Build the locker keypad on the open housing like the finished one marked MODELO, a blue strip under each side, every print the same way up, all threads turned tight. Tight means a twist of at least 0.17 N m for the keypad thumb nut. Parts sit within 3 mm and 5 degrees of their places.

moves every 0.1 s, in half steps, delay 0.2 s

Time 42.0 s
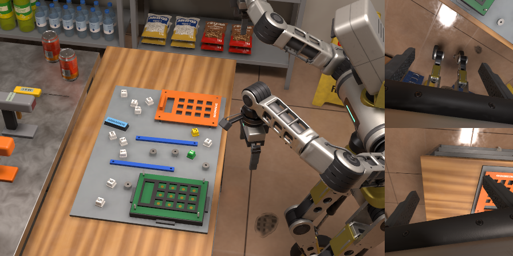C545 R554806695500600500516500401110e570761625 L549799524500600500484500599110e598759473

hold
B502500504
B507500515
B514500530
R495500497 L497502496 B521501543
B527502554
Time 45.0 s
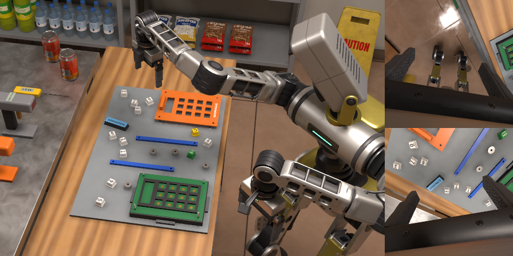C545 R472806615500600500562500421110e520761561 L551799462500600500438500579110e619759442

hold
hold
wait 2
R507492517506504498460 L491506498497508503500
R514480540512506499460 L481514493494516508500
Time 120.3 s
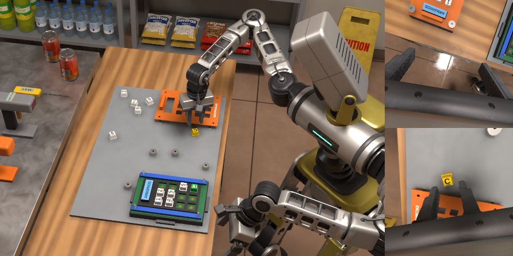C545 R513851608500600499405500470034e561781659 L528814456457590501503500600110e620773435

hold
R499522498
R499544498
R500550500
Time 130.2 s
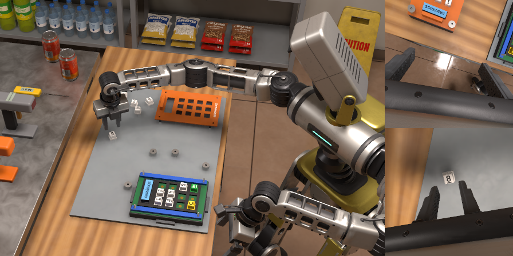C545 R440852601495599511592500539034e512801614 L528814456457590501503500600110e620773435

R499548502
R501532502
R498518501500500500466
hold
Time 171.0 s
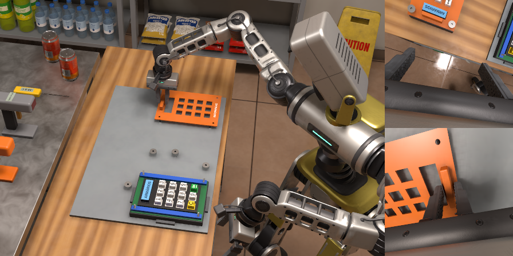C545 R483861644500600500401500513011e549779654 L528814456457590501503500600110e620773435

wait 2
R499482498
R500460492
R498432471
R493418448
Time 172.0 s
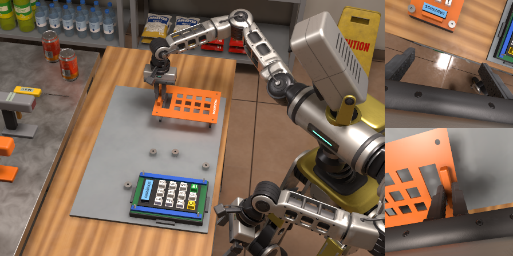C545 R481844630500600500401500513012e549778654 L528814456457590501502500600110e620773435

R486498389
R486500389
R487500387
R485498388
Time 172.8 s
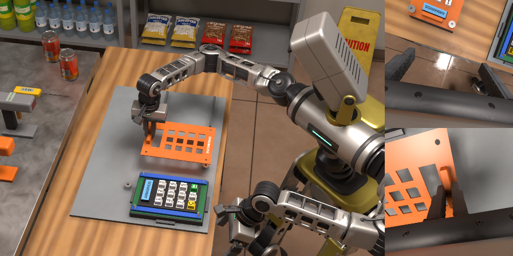C545 R474843580500600500401500513012e524800635 L528814456457590501502500600110e620773435

R486498389
R486500389
R487508393
R490518403
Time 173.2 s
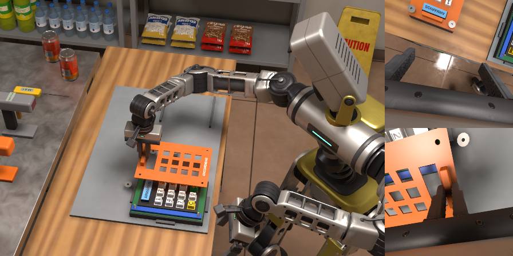C545 R471843556500600500401500513012e513807614 L528814456457590501502500600110e620773435

R494526429
R495526456
R496516480
hold
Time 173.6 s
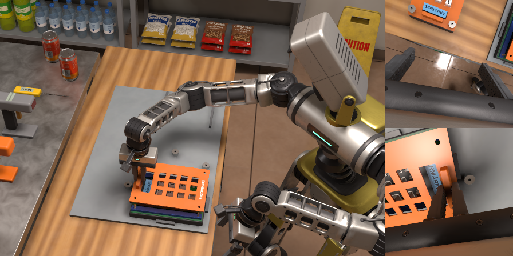C545 R469848537499600501401499513012e509809595 L528814456457590501502500600110e620773435

hold
hold
R502500501498500494500
R502504499498500492500
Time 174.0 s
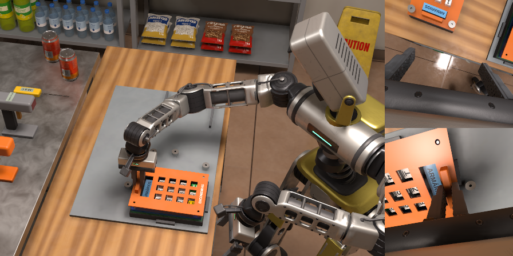C545 R468849535499600500401499513012e509810593 L528814456457590501503500600110e620773435

R502510499
R502514499
R500516500
R500516500
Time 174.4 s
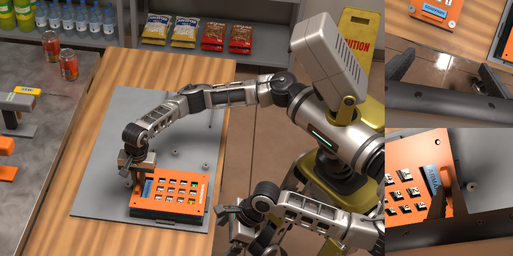C545 R469851535502600499401502513012e509811593 L528814456457590501503500600110e620773435

R502516499
R502514499
R500506500
hold
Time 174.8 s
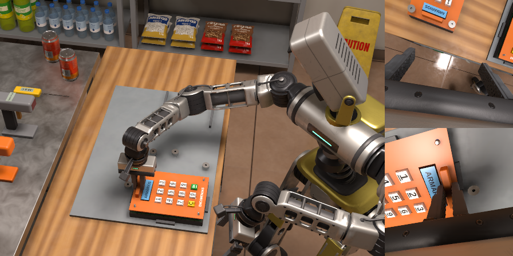C545 R469855535502600499401502513012e510812593 L528814456457590501503500600110e620773435

hold
R501500502500500500510
R502500501499500498508
hold
R500502500
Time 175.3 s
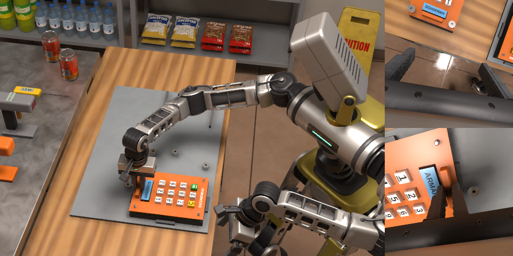C545 R468856535502600499401502513022e510812593 L528814456457590501503500600110e620773435

R499492498
R500476500
R499472502501492502500
R493484506501476502500
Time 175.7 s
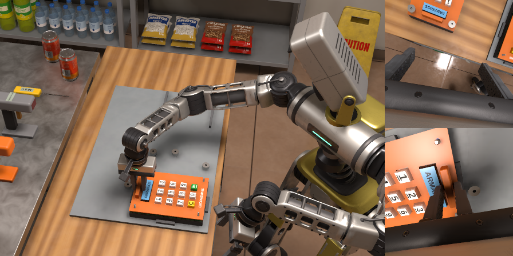C545 R469855535503600499401503513020e510812593 L528814456457590501503500600110e620773435

R487496512500452500500
R480500518500428500500
R475500522501410502519
R474500524499402502500
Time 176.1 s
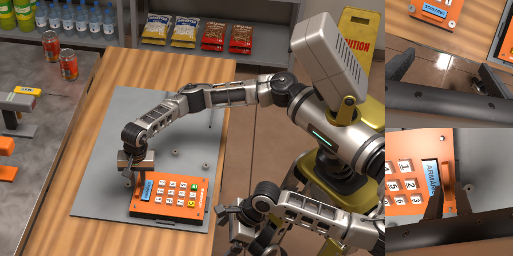C545 R467851537502600500400502493020e509810593 L528814456457590501503500600110e620773435

R475500522499402502500
R475500522499404502500
R480502518500420500500
R485508513500446500500
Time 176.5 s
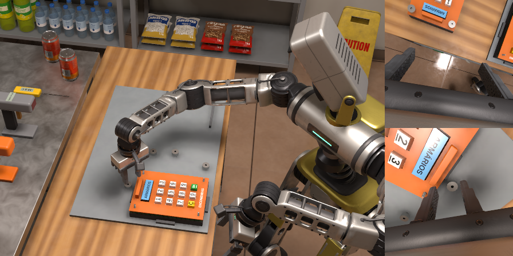C545 R462851542501600500429501429039e509807595 L528814456457590501503500600110e620773435

R493508506500470500500
R497504503500488500500
hold
hold
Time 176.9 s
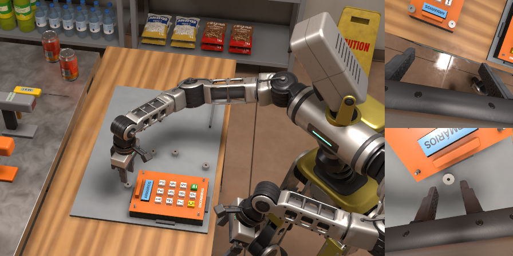C545 R458852545500600500466500406039e508806596 L528814456457590501503500600110e620773435

R502500499
hold
hold
R500522500
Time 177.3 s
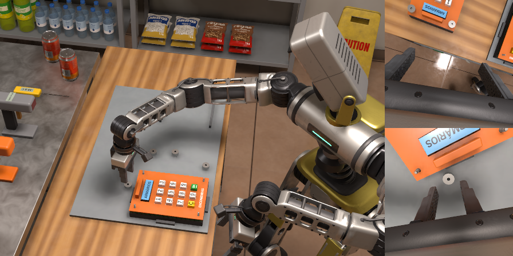C545 R458853545500600500467500405039e508806596 L528814456457590501503500600110e620773435

R500544500
R500552500
R500546500
R500532500
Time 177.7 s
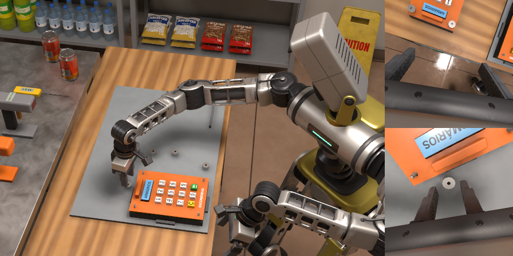C545 R458859545500600500467500406039e509808596 L528814456457590501503500600110e620773435

R501518502500500500461
R500508500
hold
hold
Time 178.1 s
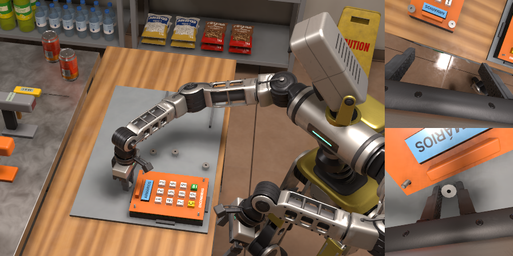C545 R459865545500600500467500405023e509811596 L528814456457590501503500600110e620773435

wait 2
R500482500
R501456496500494500500
R504426478500478500500
R510414457500458500500
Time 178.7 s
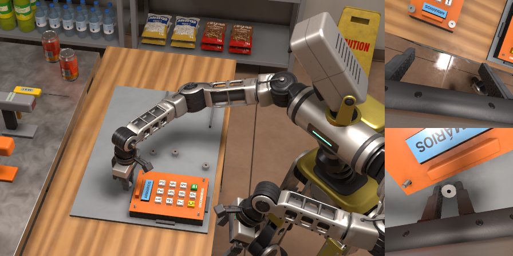C545 R459864545500600500467500405023e509810596 L528814456457590501503500600110e620773435

R516432435500434500500
R519462417500416500500
R520484413500412500500
R520498419500418500500
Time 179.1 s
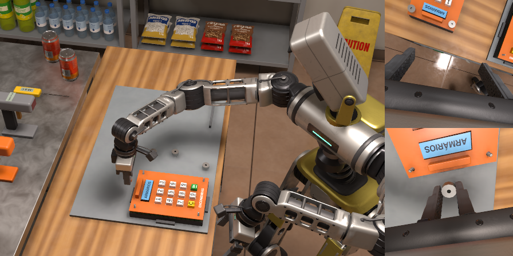C545 R461848536500600500499500400023e508804589 L528814456457590501502500600110e620773435

R514510442498440501500
R508518464498462501500
R504514484500482500500
hold
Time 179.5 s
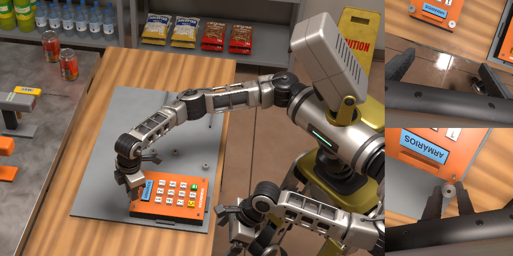C545 R464847519500600500554500416023e508801575 L528814456457590501502500600110e620773435

hold
hold
R503506503
R508510506
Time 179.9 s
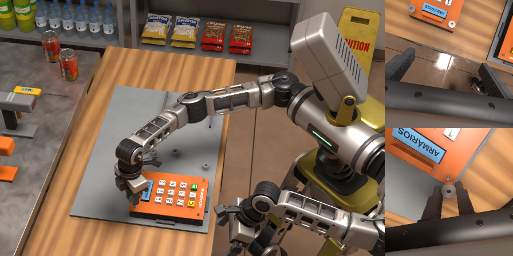C545 R465848517500600500561500421023e509802573 L528814456457590501503500600110e620773435

R508514506
R503514503
R501516502
R500516500
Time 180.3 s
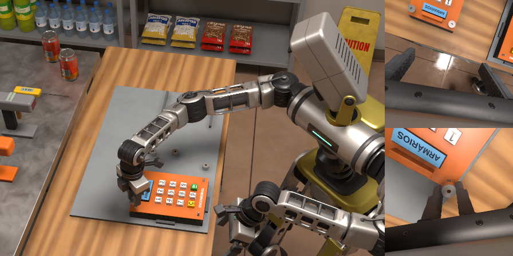C545 R466851518500600500561500420023e509803576 L528814456457590501503500600110e620773435

R500516500
R500514500
R500508500
hold
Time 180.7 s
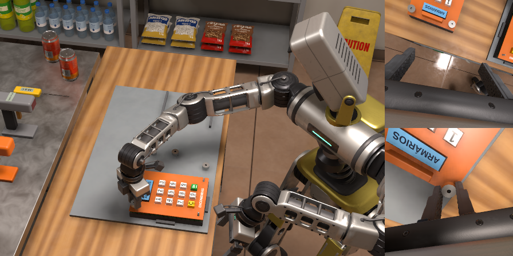C545 R466854518500600500561500420023e509805576 L528814456457590501503500600110e620773435

hold
R500502500500508500504
R500502500500526500500
R500502500500562500500
R500502500500596500500e504514499
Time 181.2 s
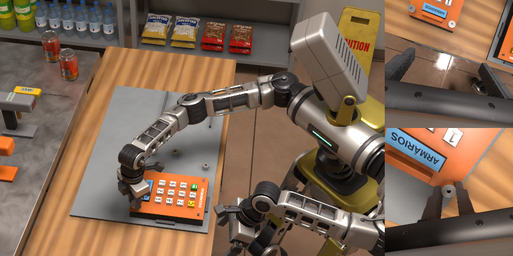C545 R466855518500600500559500419023e509805576 L528814456457590501503500600110e620773435

R500502500500612500500
R500502500500614500500
R500502500500614500500
R500502500500616500500
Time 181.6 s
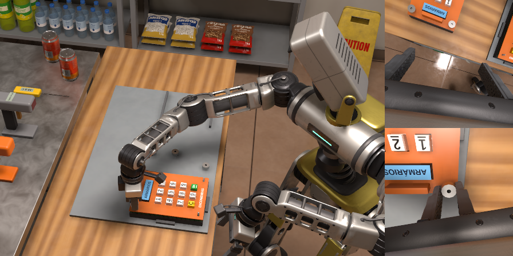C545 R466855518500600500498500400024e509807575 L528814456457590501503500600110e620773435

R500502500500616500500
R500502500500614500500
R500502500500614500500
R500502500500616500500
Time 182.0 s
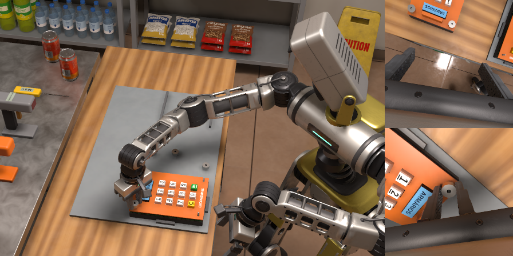C545 R466855518500600500422500437024e510808575 L528814456457590501503500600110e620773435

R500502500500616500500
R500502500500616500500e505514494
R500502500500614500500
R500502500500614500500
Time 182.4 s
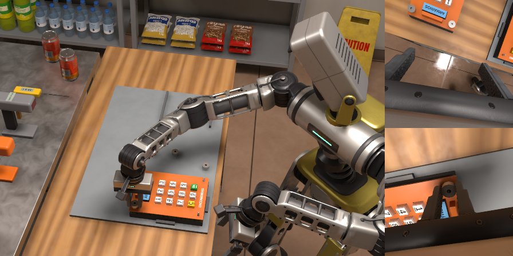C545 R466855518500600500402500520024e510810575 L528814456457590501503500600110e620773435

R500502500499616498500
R500502500499616498500
R500502500500614500500
R500502500500614500500e506516492
